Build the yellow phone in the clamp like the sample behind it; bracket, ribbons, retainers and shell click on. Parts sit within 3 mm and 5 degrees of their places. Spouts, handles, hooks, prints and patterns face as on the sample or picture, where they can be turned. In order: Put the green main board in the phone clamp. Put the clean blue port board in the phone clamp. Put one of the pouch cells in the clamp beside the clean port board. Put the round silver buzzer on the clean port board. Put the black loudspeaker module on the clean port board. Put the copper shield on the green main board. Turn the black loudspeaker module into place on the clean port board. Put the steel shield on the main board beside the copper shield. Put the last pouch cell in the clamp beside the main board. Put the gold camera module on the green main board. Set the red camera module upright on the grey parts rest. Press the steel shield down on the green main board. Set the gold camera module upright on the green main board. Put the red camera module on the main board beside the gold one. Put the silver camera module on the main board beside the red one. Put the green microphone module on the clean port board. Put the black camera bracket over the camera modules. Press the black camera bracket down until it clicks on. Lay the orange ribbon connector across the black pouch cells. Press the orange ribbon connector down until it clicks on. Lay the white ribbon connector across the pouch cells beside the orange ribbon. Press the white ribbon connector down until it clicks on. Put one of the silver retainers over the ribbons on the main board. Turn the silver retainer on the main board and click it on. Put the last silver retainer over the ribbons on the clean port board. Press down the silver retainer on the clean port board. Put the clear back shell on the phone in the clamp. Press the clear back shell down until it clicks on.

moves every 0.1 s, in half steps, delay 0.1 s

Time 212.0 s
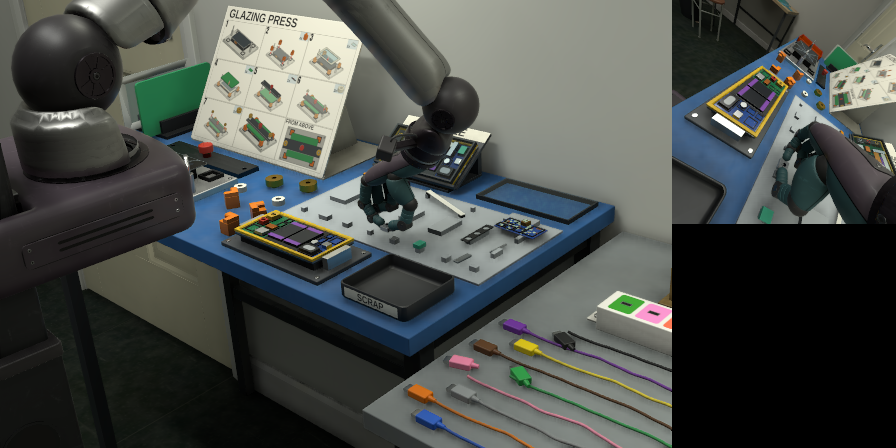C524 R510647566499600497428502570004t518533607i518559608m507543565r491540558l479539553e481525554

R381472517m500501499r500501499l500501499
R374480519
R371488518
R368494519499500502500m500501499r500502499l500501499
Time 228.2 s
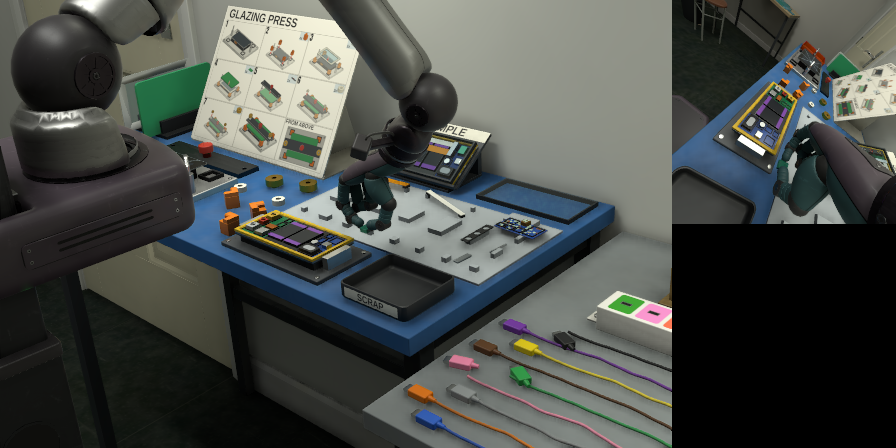C524 R501644558499600497429501570002t517534606i519557608m507544564r490542556l478541551e478518552

R456516499
R475512498
hold
hold
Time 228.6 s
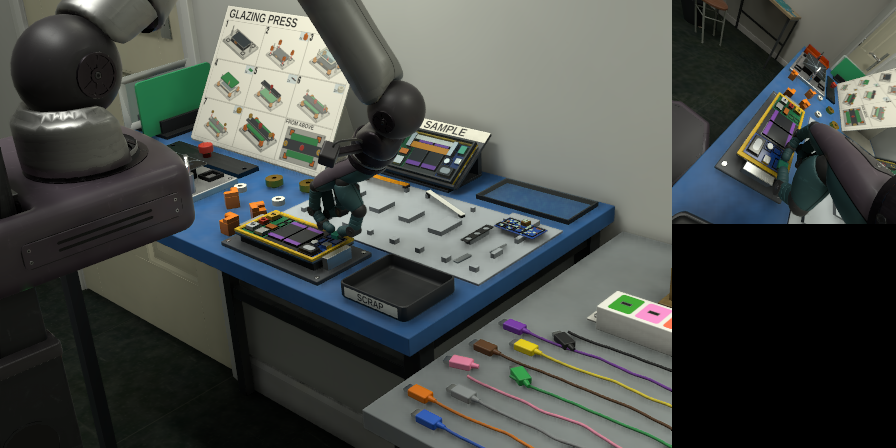C524 R492646558498600497429501570002t517534606i519557608m507544564r490542556l478541551e476517553

hold
hold
R500502500497502503500
R502506501494506506500
R502506501494506506500
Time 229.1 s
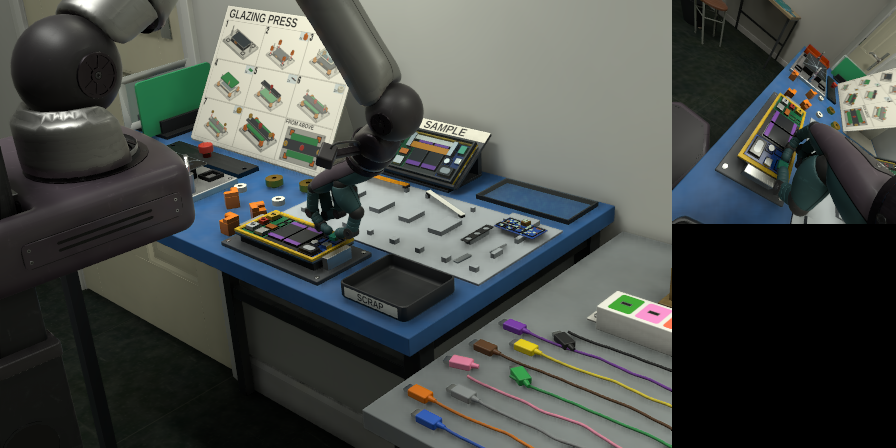C524 R492646558498600496429501570002t517534606i519557608m507544564r490542556l478541551e476517553

R500502500
R498500499497502501500
hold
hold
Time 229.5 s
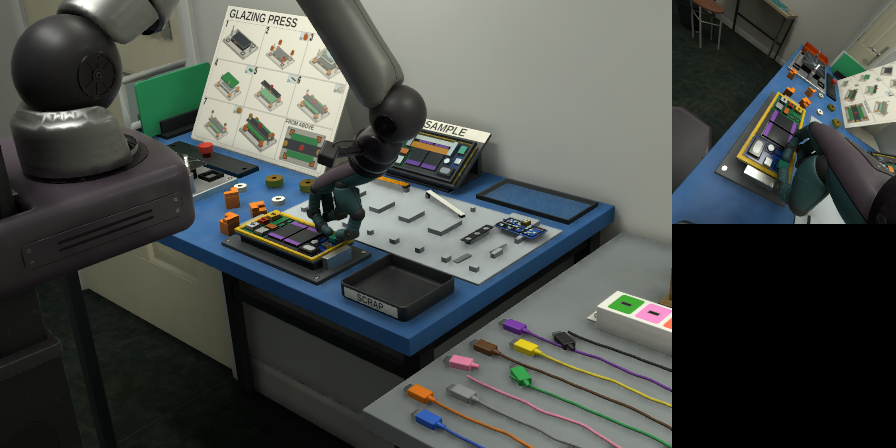C524 R492647558495600493430501572002t517534606i519557608m507544564r490542556l478541551e476518554

hold
hold
hold
R501500498500502500500
hold
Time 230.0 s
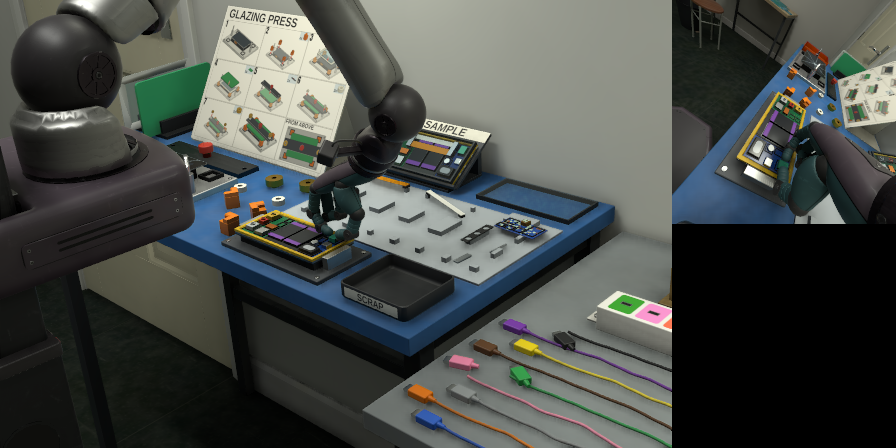C524 R492647558495600493431502572002t517534606i519557608m507544564r490542556l478541551e476518555

R501504496
R501504498500502500500
R501504498
hold
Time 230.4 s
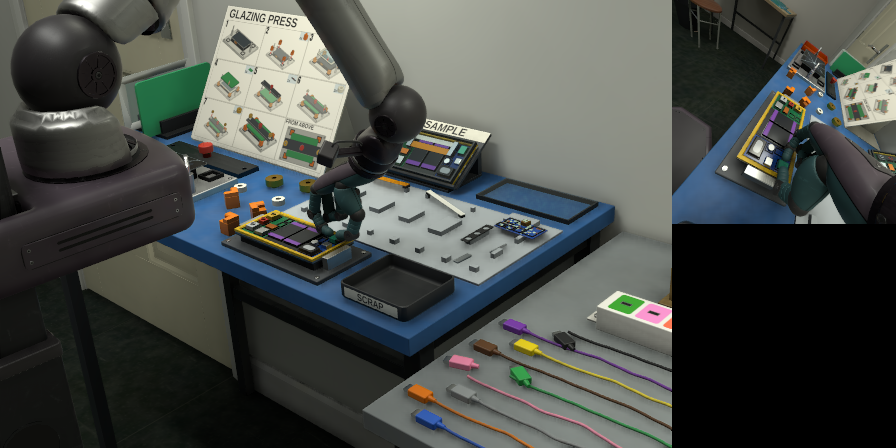C524 R492647558495600493431502573002t517534606i519557608m507544564r490542556l478541551e476519555

hold
R499502497
hold
hold
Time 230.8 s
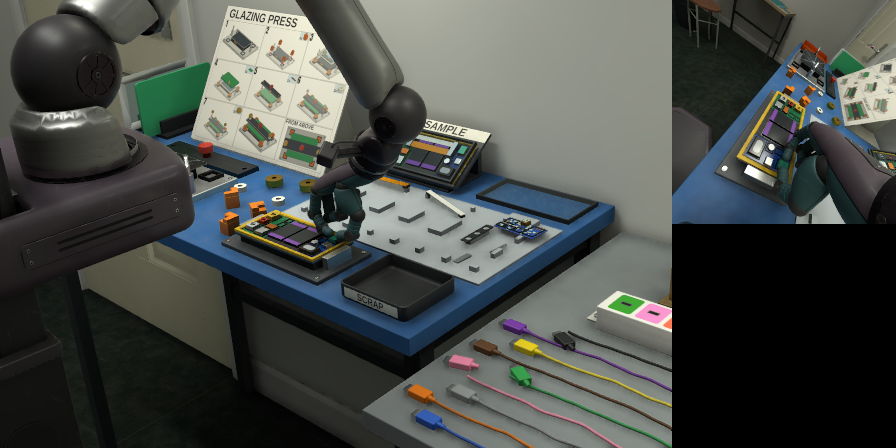C524 R492647558495600493432502573002t517534606i519557608m507544564r490542556l478541551e476519554

hold
Rt501503499i500497499
R499500497t500500501i500499500
Rt500498500i500502500
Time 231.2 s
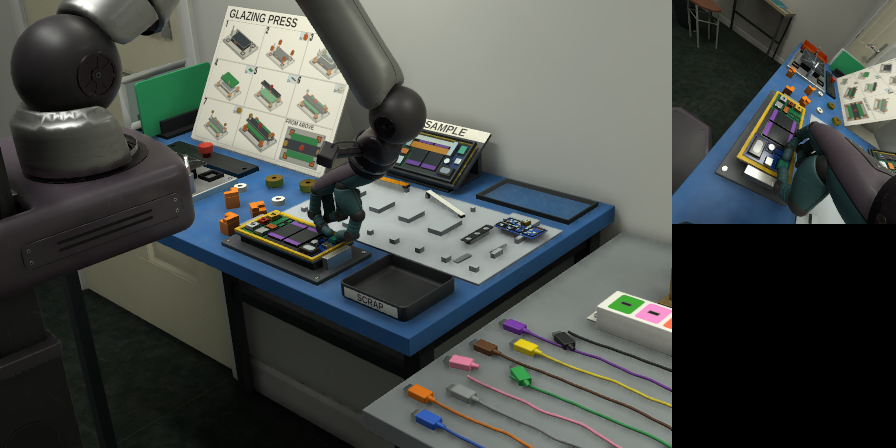C524 R492647558495600493432502573002t517534606i519557608m507544564r490542556l478541551e476519554

Rt500496501i500504500
hold
Rt500499500i499503500m500499504r500499502l500499502
Rm500500506r500498506l500498505
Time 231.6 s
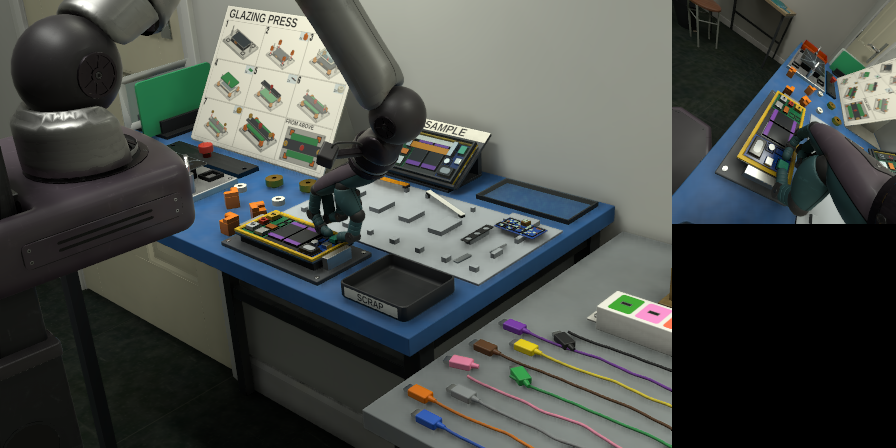C524 R492648558495600493432502573007t518531607i519561608m507544564r490542556l478541551e476519555

Rm500499507
R503494499i500501500m500500506
R511486500i500501500m500500505r500500502l501500502
R527480501r500500502
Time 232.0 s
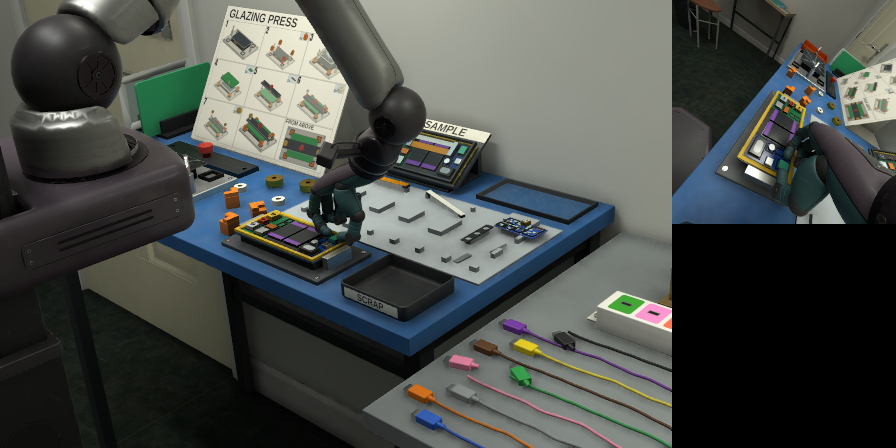C524 R492647558495600493432502573006t518531607i518562608m507543571r490540562l478539556e476519554

R552478504503500499500l501500502
R580478507r500500502
R607482510503502497500r500500502l500500502
R628488511r500500502
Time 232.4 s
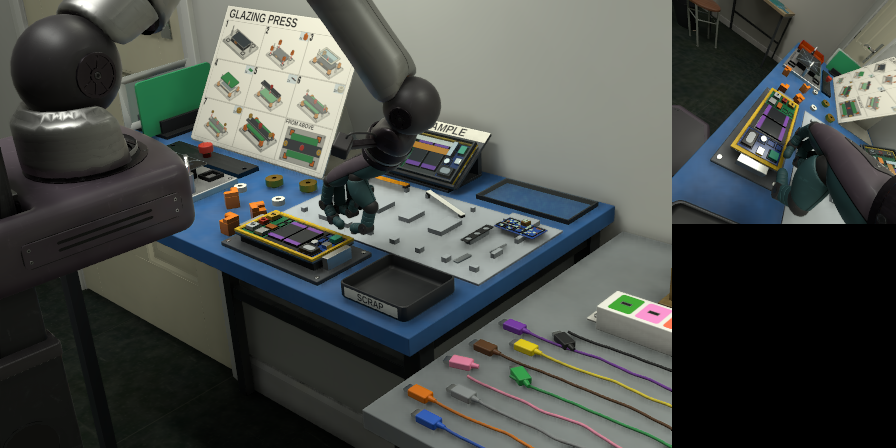C524 R499644559495600493432502573007t518531606i518563608m507544574r490540564l479539558e477518553

R638496513503502497500
R644502513503502497500
R643510515503502497500
R635518514503502497500
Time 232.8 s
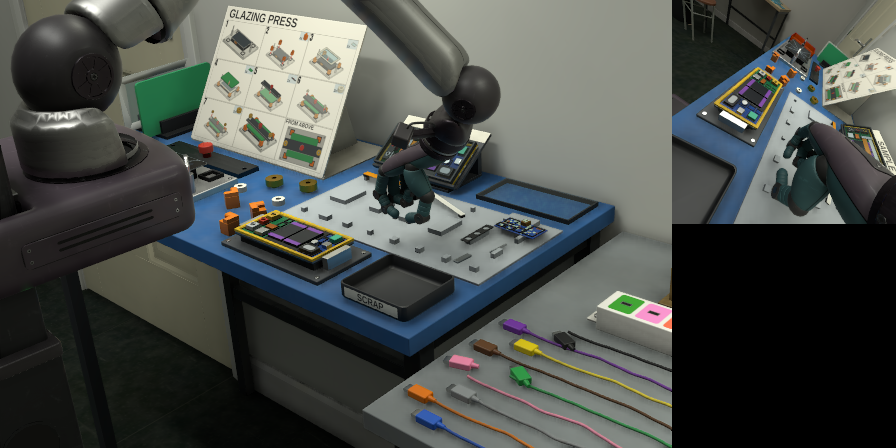C524 R520643562496600495432501574007t518531606i518563608m507544574r490540566l478539559e485526551

R617528512503502497500
R588532508
R558534504501502496500
R531528502
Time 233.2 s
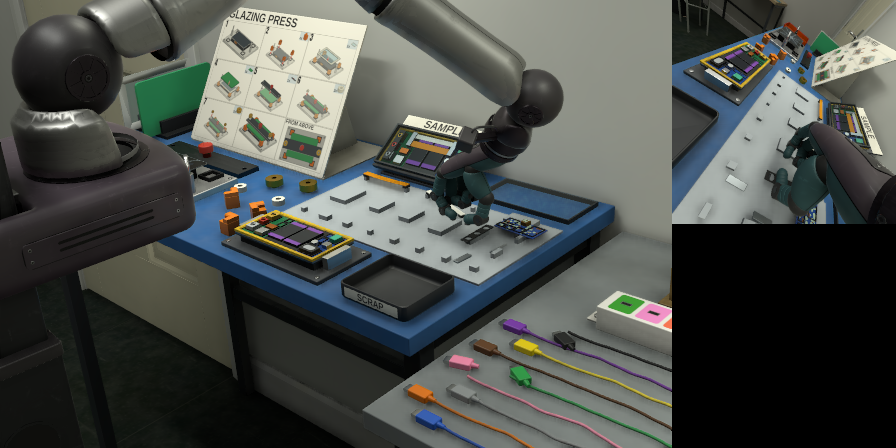C524 R540647564497600496433501574007t518531606i518563608m507544574r490540566l478539559e495540546

R515518501
hold
hold
hold
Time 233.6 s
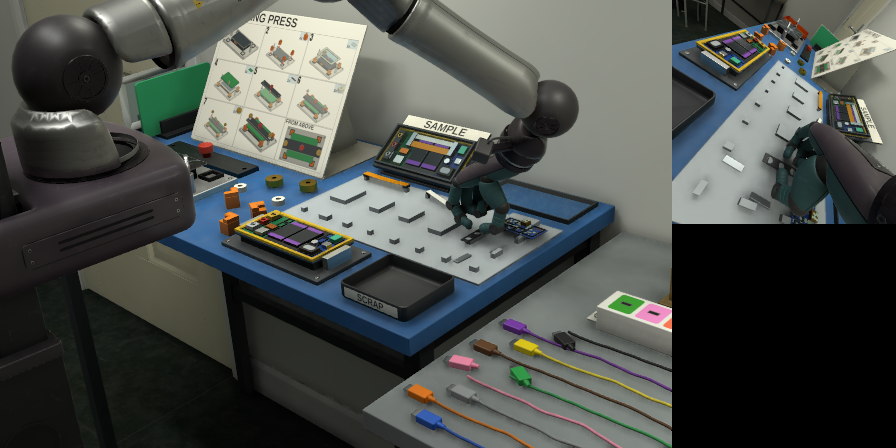C524 R545651564498600496434502575007t518531606i518563608m507544574r490540566l478539559e498545544

hold
R498506499
R498510499
R498512499
R498506499
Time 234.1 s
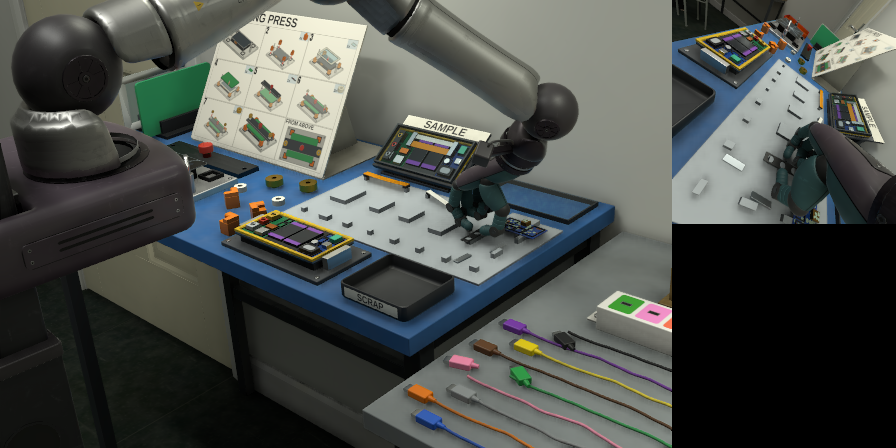C524 R545652565499600496434502575007t518531606i518563608m507544574r490540566l478539559e498545544

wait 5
R498498499
hold
hold
Rt500505500i500495500
hold
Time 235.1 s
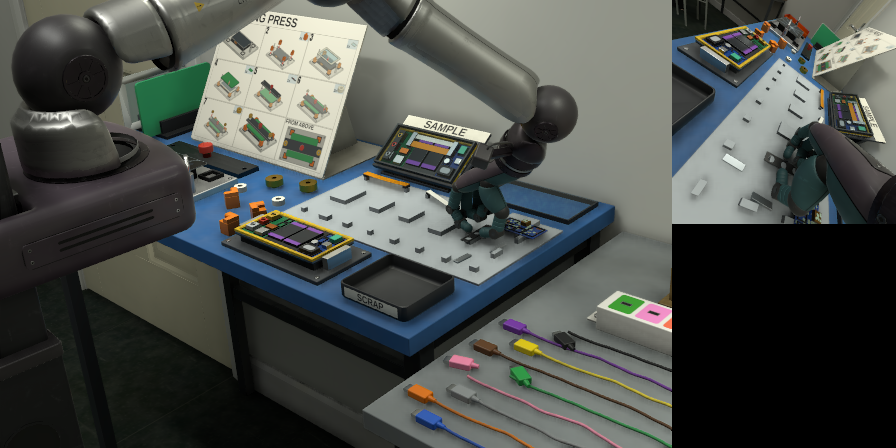C524 R544653565499600496434502575007t518531606i518563608m507544574r490540566l478539559e498546545

Ri500495500
Rt500499500i500499500
Rt500500498i500497498m500500499
Rt500501497i501496497m500500497r500500497l501500497
hold
